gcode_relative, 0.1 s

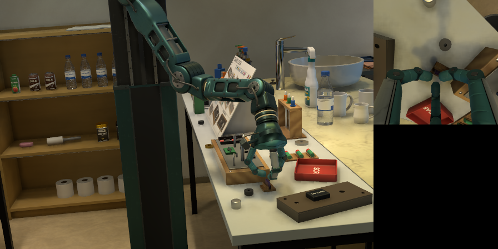R 474 335 859, 0 0 -100, -100 -8 0, 15, tips 0 -16 137, 14 8 136, -14 8 137. Base. Camera 1736 48 1373, -96 5 -26, 7 100 -7

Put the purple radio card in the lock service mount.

G91 G1 X-0.4 Y0.0 Z-7.3 A-0.3 B-0.1 C-0.3 S15.5
